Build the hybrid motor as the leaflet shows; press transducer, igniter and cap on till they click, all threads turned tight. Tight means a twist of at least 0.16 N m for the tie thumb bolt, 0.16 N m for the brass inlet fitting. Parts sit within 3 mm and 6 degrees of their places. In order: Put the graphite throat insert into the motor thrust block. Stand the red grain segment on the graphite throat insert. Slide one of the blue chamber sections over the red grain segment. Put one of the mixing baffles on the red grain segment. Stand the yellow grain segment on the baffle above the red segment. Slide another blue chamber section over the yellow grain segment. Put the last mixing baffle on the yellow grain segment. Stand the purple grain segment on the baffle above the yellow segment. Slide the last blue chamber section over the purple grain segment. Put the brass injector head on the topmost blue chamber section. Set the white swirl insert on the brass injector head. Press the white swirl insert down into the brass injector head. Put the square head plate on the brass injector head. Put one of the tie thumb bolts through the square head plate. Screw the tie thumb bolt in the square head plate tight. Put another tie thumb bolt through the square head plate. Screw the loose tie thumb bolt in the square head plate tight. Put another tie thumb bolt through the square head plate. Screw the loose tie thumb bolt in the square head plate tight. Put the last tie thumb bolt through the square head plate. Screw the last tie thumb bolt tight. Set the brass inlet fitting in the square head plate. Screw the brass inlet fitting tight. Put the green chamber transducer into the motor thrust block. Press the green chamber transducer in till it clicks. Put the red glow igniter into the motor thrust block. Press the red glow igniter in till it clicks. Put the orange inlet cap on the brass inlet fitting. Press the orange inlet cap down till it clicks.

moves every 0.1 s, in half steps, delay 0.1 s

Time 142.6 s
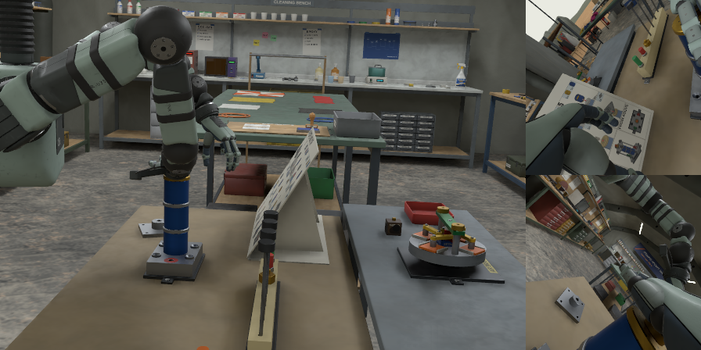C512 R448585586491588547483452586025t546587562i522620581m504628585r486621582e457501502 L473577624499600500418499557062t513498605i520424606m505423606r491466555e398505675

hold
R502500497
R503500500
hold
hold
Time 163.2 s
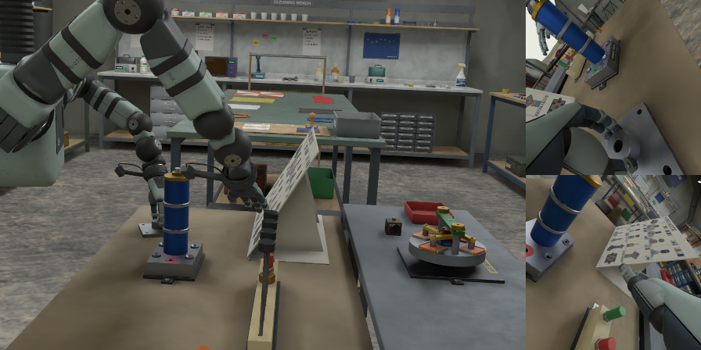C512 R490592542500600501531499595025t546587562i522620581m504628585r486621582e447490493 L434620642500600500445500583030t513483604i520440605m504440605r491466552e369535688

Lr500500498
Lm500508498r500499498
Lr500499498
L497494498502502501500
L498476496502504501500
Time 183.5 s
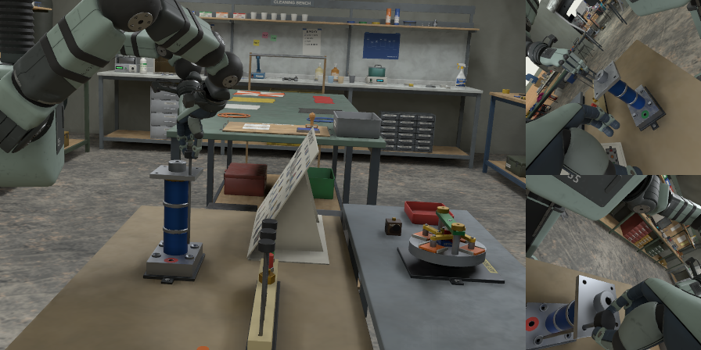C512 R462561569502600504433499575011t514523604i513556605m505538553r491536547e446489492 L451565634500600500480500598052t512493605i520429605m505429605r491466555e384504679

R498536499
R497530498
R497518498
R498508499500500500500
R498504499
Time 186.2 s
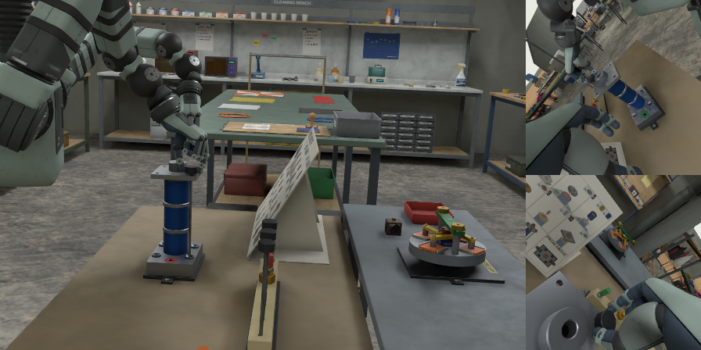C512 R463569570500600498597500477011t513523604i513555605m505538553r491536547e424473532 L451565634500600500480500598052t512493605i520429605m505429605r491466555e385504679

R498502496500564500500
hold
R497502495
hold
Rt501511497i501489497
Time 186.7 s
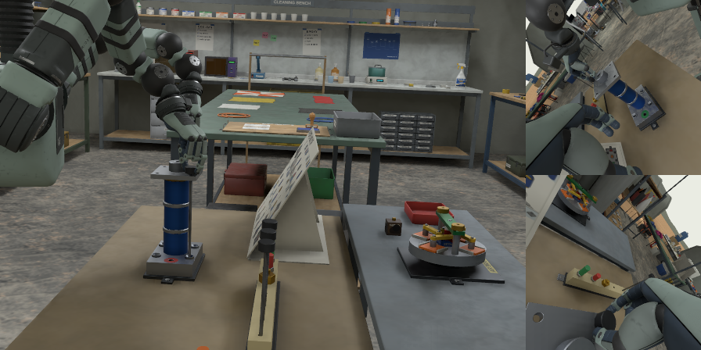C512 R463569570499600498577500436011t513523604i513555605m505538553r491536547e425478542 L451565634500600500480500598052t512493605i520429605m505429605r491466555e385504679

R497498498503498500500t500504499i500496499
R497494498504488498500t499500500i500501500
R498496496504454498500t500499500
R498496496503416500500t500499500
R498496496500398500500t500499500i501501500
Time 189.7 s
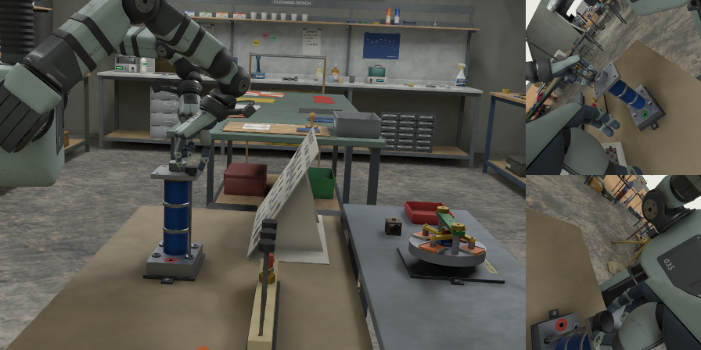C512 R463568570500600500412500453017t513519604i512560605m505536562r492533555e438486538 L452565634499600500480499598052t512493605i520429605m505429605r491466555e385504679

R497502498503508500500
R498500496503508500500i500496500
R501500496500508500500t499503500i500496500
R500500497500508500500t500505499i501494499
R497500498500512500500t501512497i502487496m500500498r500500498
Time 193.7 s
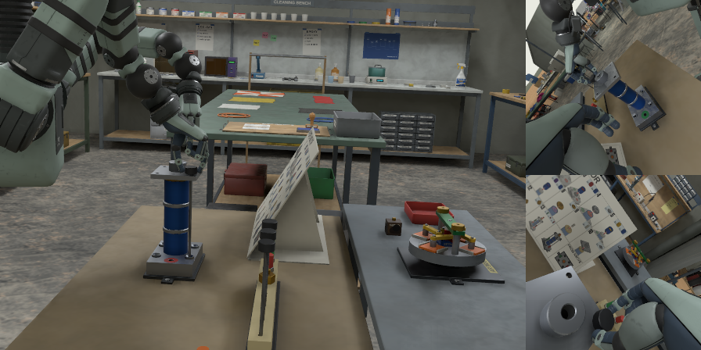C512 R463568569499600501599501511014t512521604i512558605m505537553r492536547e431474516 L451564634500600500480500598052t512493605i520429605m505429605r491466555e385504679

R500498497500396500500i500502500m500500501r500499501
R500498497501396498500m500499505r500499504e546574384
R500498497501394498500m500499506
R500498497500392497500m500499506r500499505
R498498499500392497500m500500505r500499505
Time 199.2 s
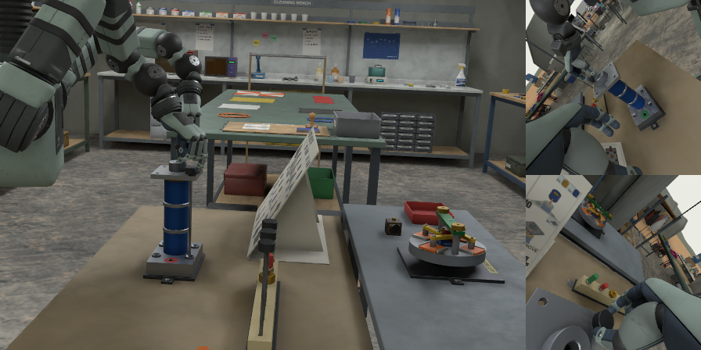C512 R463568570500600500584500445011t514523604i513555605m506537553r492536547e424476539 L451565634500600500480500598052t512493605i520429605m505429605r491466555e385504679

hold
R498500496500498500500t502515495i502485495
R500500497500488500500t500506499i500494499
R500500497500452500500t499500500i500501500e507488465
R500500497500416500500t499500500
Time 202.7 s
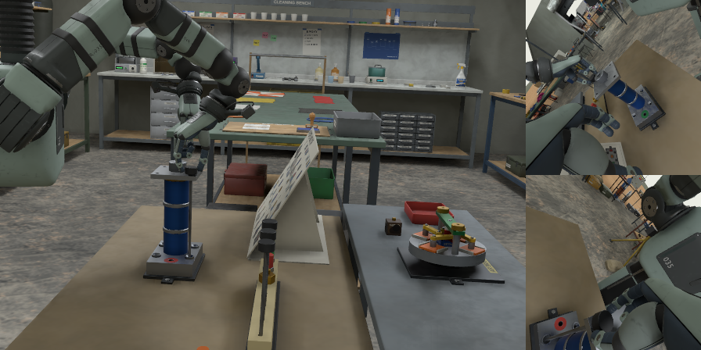C512 R463568570499600501411500455016t513520605i513560606m506537563r492534555e439486537 L451565635500600500480500598052t512493605i520429605m505429605r491466555e384504679

R500498497500508500500t500506498i500495498m500500499
R498498499500514500500t501513496i501487496m500500497r500500498
R497500498500546500500t502519493i503481493
R498500496500582500500t502518494m500500497r500500497
R498498496502602501500t502519494i503481494m500500497
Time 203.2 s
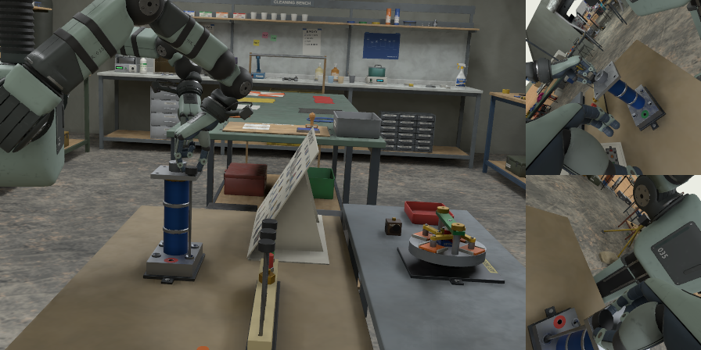C512 R463568570500600501404500473011t513523604i513556605m506537560r492534554e442486531 L451565635500600500480500598052t512493605i520429605m505429605r491466555e384504679

R498498496502606501500i502482494r500500498
R498498496500606500500m500500497r500500498
R497498498500606500500
R497498498500606500500t504518494m500500497r500500498
R497498498500604500500
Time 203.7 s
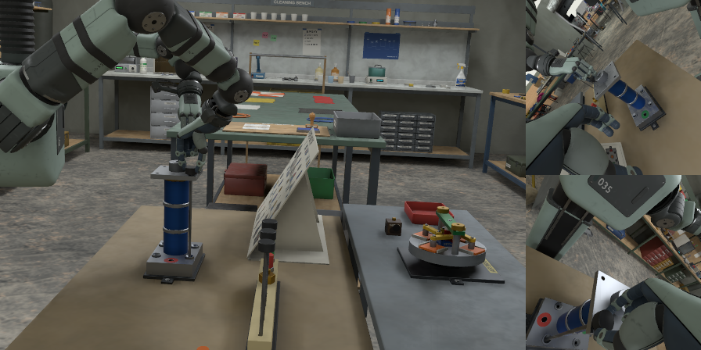C512 R463568570500600501416500555010t511524604i514556605m506537557r492534551e449490501 L452565634500600500480500598052t512493605i520429605m505429605r491466555e384504679

R498498499500604500500m500500498r500501498
R497500498502604501500
R497500498502604501500
R496498499500606500500t505519494m500501499r500501499
R497500500498606499500
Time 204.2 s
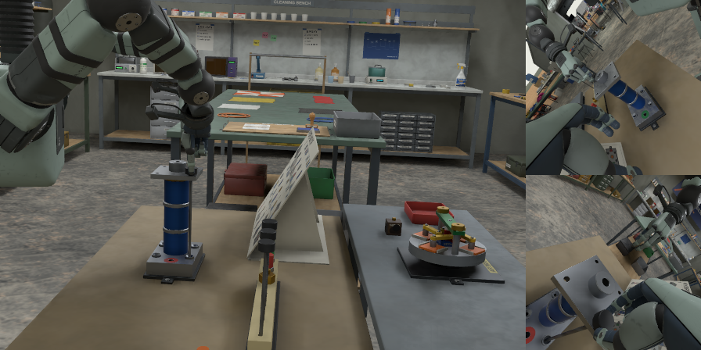C512 R463568570499600501506499600010t511524604i513556605m506537554r492535548e443489485 L451565634500600500480500598052t512493605i520429605m505429605r491466555e384504679

R497500500500604500500
R496500499500604500500e470450596
R497500500500602500500e481466610
R497500500500602500500
R497500500500604500500e458476637
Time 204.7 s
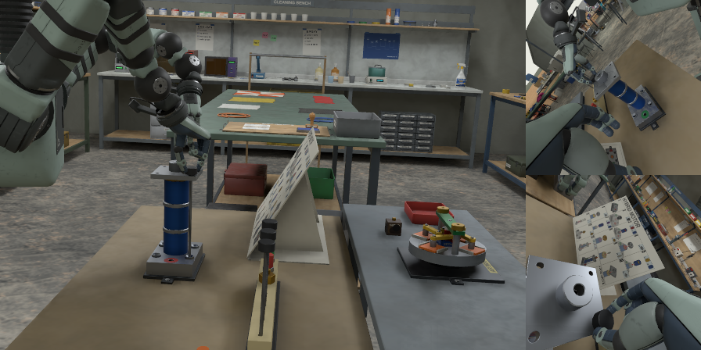C512 R463568570499600502585500553011t513524604i513556605m506538553r492535548e435477503 L451565634500600500480499598052t512493605i520429605m505429605r491466555e384504679

R497500500497606500500
R497500500497608500500
R499500502500608500500
R497500500500602500500
R497500500500568500500
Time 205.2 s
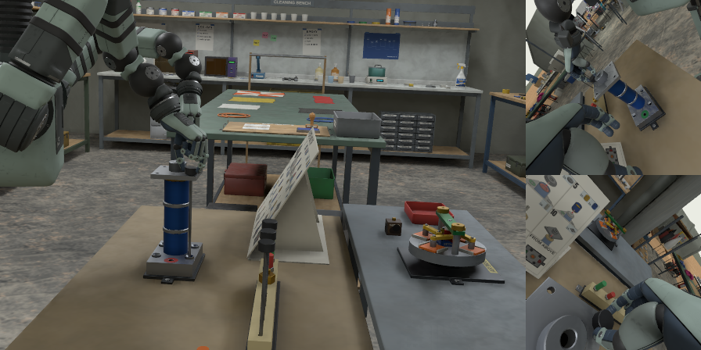C512 R463568570500600502592501461011t512524604i513556605m506538553r492535548e426475534 L451565634500600500480500598052t512493605i520429605m505429605r491466555e385504679

R497500500499528502500
hold
hold
R497500500500498500500t504515495i502485495r500501499
R498500499500488500500t501506499i500494499
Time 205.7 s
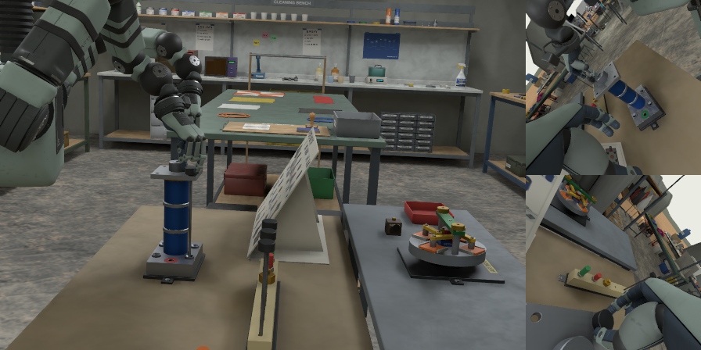C512 R463568570500600501576501435011t513524604i513556605m506538553r492535548e425478540 L451565634500600500480499598052t512493605i520429605m505429605r491466555e385504679

R498498499500452500500t499500500i500501500r500499500e506488467
R498498499500416500500t499499500r500499501
R500500497500398500500i501500500
R498500496500394500500t500499500i501500500
R498500496500394500500t500497500i501502500e544506380
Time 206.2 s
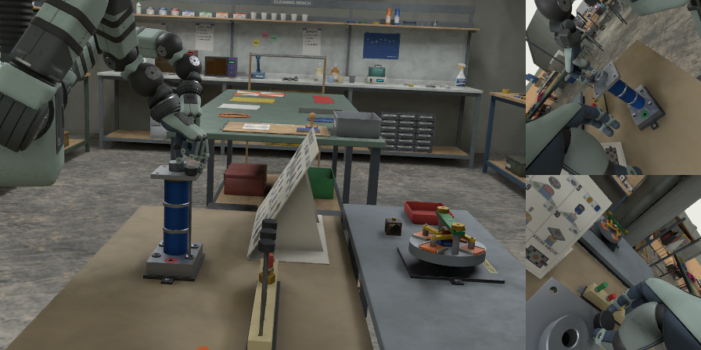C512 R463568570499600501596501473013t513522604i513558605m506538553r492535548e427474528 L451565635500600500480500598052t512493605i520429605m505429605r491466555e385504679

R498500499501394498500i500502500
R500500497501394498500
R500498497501396498500t500498500m500499503r500499502
R500498497498396499500m500500505r500499504
R500498497498394499500i499500500m500500505r500499505
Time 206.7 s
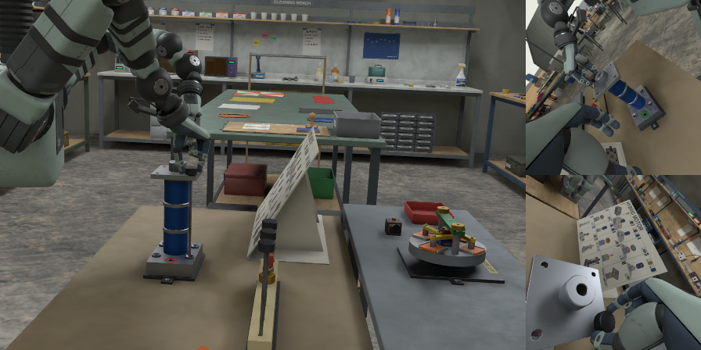C512 R462569570499600501577500563017t512519604i513560605m506538553r492535548e439482494 L452565634500600500480500598052t512493605i520429605m505429605r491466555e384504679

R498498499501392498500m500500505r500499505e534560448
R498498499501392498500m500499504
R498498499501392498500m500499504r500500502
R498500499501392498500m500500502r500500501
R497500500498392499500
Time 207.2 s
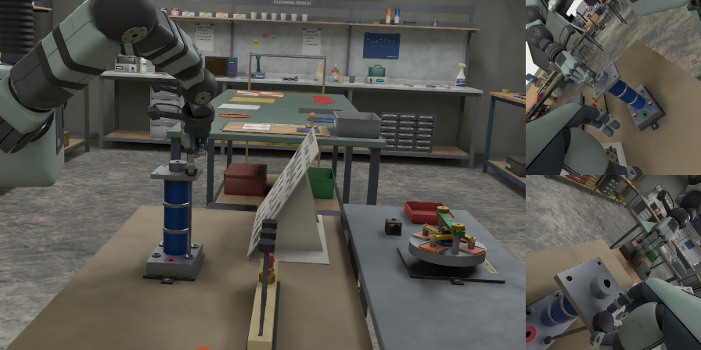C512 R463568570499600501482499598018t512518604i513560605m506536561r492533555e447494484 L452565634500600500480499598052t512493605i520429605m505429605r491466555e384504679

R497498500498392499500
R496498499500394500500
R497500498500394500500
R497500498500392500500
R496498499500392500500
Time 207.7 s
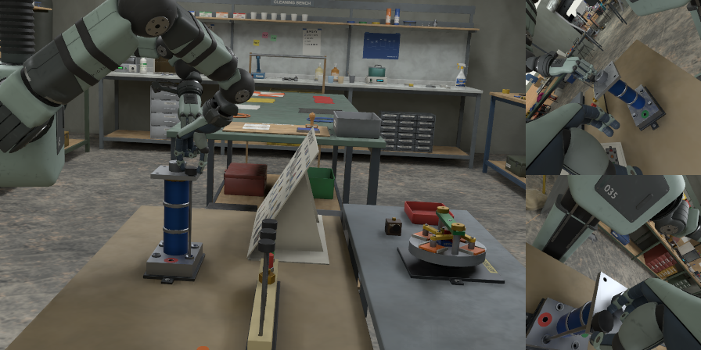C512 R463569570500600501408499540018t512518604i513560605m506537562r492533555e450490508 L452565634500600500480499598052t512493605i520429605m505429605r491466555e384504679

R494498498500394500500
R495498496500400500500
R498498496500432500500
hold
R499500494501496498500
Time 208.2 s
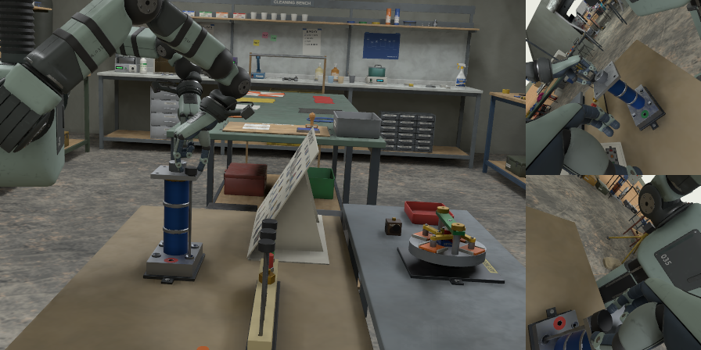C512 R462568570499600501411500455018t512518604i513560605m506537562r492533555e439486537 L451565635500600500480500598052t512493605i520429605m505429605r491466555e384504679

hold
hold
hold
hold
hold
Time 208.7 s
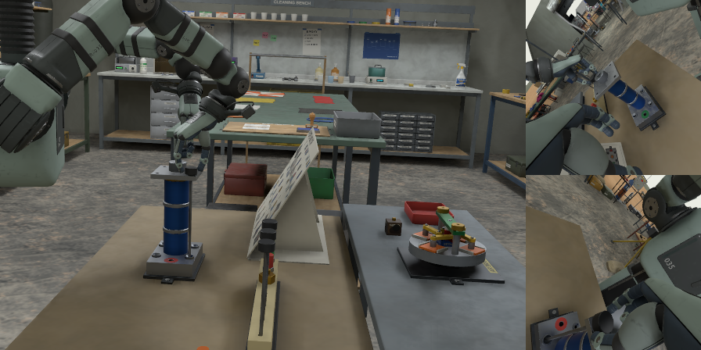C512 R463568570500600501411500454018t512518604i513560605m506537562r492533555e438486538 L452565634500600500480500598052t512493605i520429605m505429605r491466555e384504679

R498502496
hold
hold
hold
R500498497500504500500t500503500i500496500
R501498498500506500500t500505500i500495500
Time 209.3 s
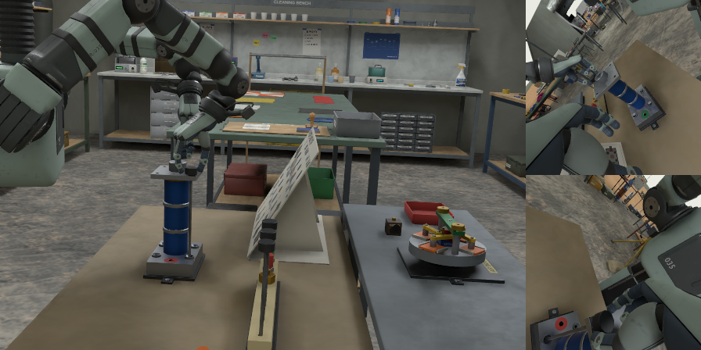C512 R463569570500600501411500454018t512518604i513560605m506537562r492533555e438486538 L451565634500600500480500598052t512493605i520429605m505429605r491466555e384504679

R500498497500508500500i500494500
R500498497500508500500t500504500i500498500
R498498499500506500500i501495499
R498498499500512500500t502511497i502488496m500500498r500501498
R498500499500548500500t502517494i503480493m500500497r500500497
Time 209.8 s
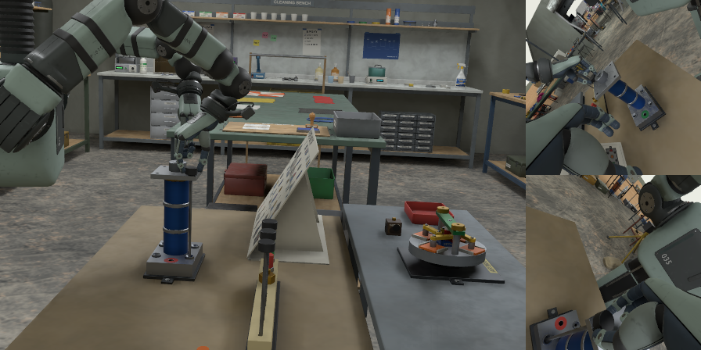C512 R463568570500600501409500459012t512522605i512557606m506537562r492533555e440486536 L451565634500600500480500598052t512493605i520429605m505429605r491466555e384504679

R500500497501584498500t502519494i503480493
R501498496503602500500i503480493m500500497r500500498e544512390
R498498496502606501500r500500498
R498498499500606500500t503518494m500500497r500500498
R500498497500604500500r500500498
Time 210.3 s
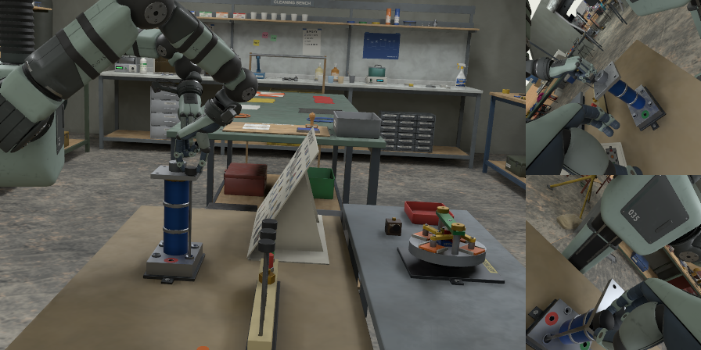C512 R463569570500600501402500519010t512524604i513556605m506537558r492534552e448488514 L452565634500600500480500598052t512493605i520429605m505429605r491466555e384504679

R500498497500606500500
R498498496500606500500m500500498r500501498
R498498496500604500500e478502429
R498500499500604500500
R498498499500606500500t504518494m500501498r500501498
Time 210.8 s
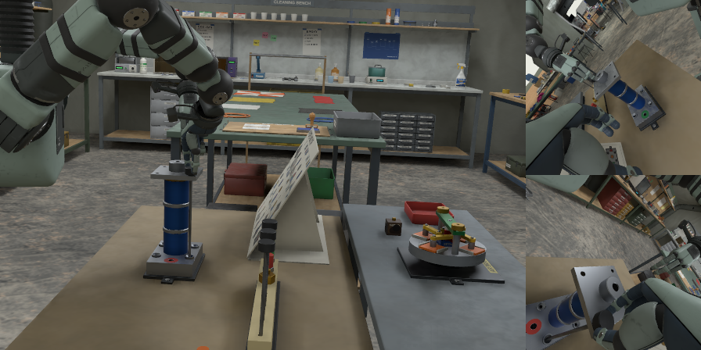C512 R463569570500600500469500595010t512524604i513556605m506537555r492535549e445489490 L451565634500600500480500598052t512493605i520429605m505429605r491466555e384504679

R497498498501606498500e475476496
R498500499501606498500
R498500499500606500500
R497500498500604500500e472452593
R496500499500602500500e475466608
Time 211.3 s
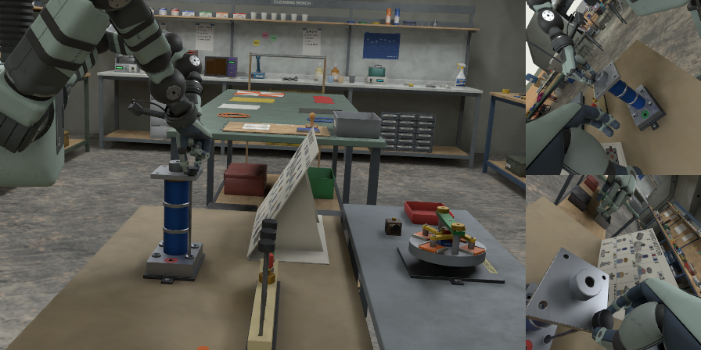C512 R463569570499600501560500580011t513523604i513555605m506538553r492536547e437480493 L452565634499600500480499598052t512493605i520429605m505429605r491466555e384504679

R498500499502602501500
R498500499500604500500
R497500500500606500500
R497500500500608500500
R498500499502608501500e485524596
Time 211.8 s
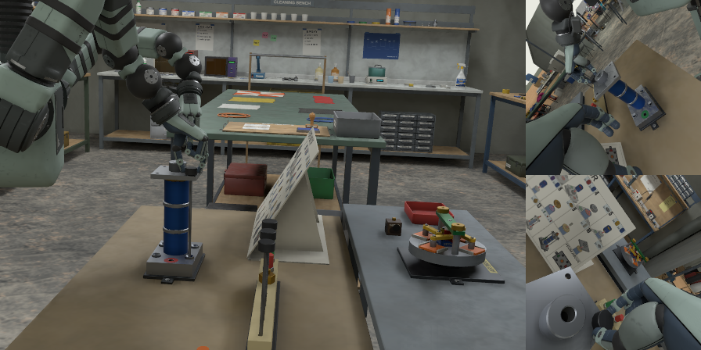C512 R463569569500600500600500509011t513523604i513555605m506538553r492536547e426473524 L451565634500600500480499598052t512493605i520429605m505429605r491466555e384504679

R498500499502602501500
R498500499500568500500
hold
hold
R498500499502500501500
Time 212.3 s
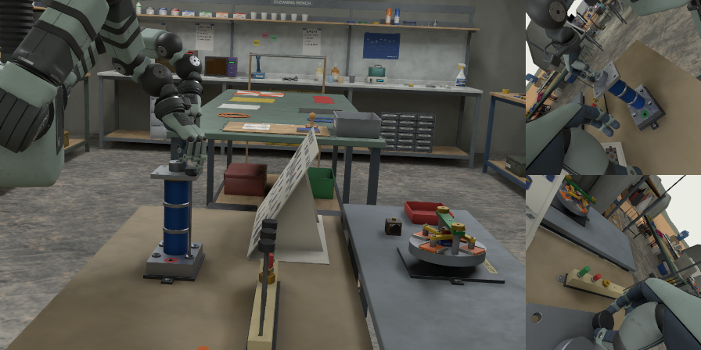C512 R463569570500600500576500436011t512523604i513555605m506538553r492536547e424478541 L452565634499600500480500598052t512493605i520429605m505429605r491466555e385504679

Rt503516495i502485495r500501500
R498498499502498501500t501506499i501494499r500501500
R497498498500490500500t500499500i500501500r500499500
R497500498500456500500r500499500
R500500497500418500500t500499500
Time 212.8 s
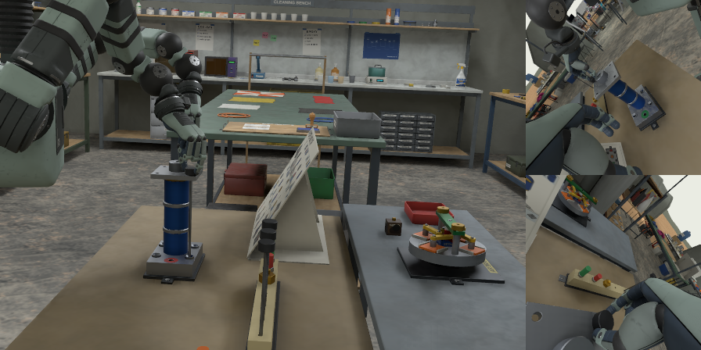C512 R463568570500600500578501437012t513522604i513556606m506538553r492536547e424477540 L451565634500600500480500598052t512493605i520429605m505429605r491466555e384504679

R498498496502398501500i500500499
R498498496502394501500t499497500i500502500e532486398
R498500496501394498500t499497500i500503500
R500500497501394498500
R498498499500394500500
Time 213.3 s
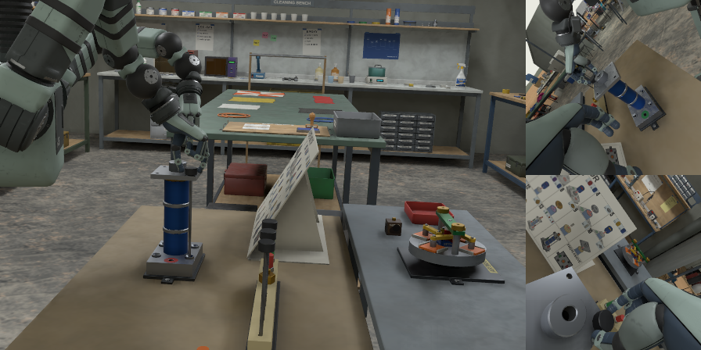C512 R463569570499600501598501519017t512519604i513559605m506538553r492535547e429473518 L451565634500600500480500598052t512493605i520429605m505429605r491466555e385504679

R498498499500396500500m500499504r500499504
R500498497501396498500m500498506e552574383
R500498497501394498500m499499507r500499505
R500498497501392498500m499500505r500499505
R501500498500392497500t501500500m500501504r500500504
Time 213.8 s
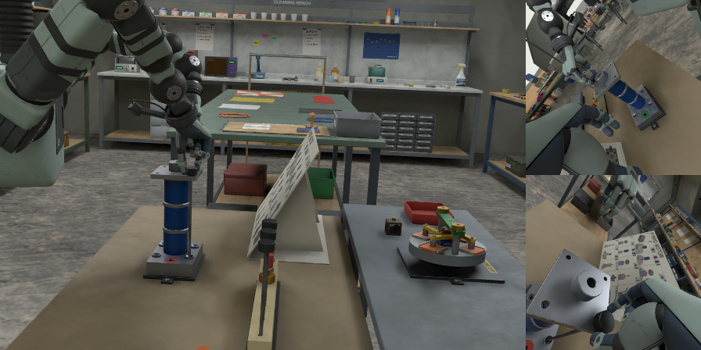C512 R463569570499600501550500586018t512518604i513560605m506536557r492534550e442487486 L451565634500600500480500598052t512493605i520429605m505429605r491466555e384504679

R500500500500392497500m500500502r500500503
R497500500498392499500
R496498499500392500500m500500501
R496498499500392500500
R497498498500392500500
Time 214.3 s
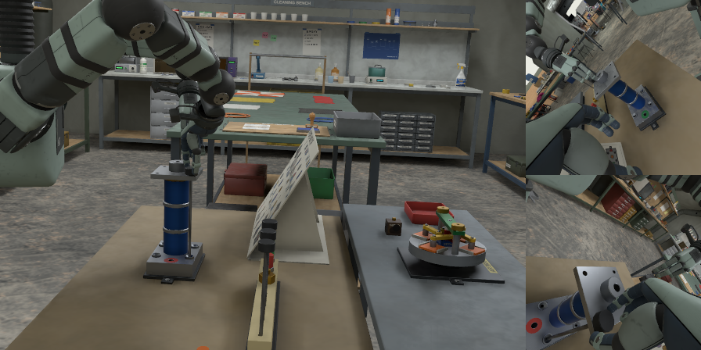C512 R463569570500600501447499585018t513518604i513561605m505536562r492534555e449492491 L452565634500600500480499598052t512493605i520429605m505429605r491466555e384504679

R497500498500394500500
R496500499500394500500
R496498499498394499500
R497498498498394499500
R497498498500396500500
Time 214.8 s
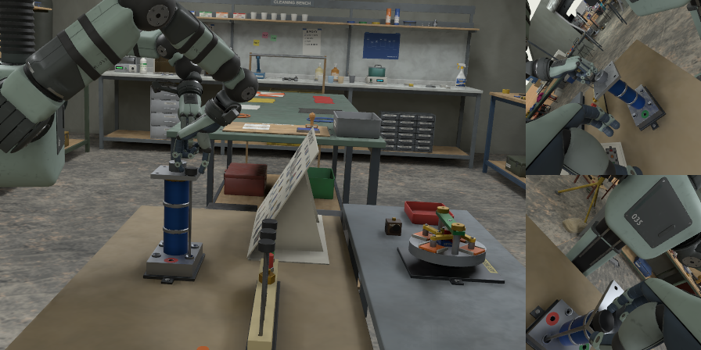C512 R463569570500600501400500504018t513518604i513561605m505537562r492534555e447488521 L452565634500600500480499598052t512493605i520429605m505429605r491466555e384504679

R497500498500428500500
R498500496500470500500
hold
R499500494
Rt500501500i500499500
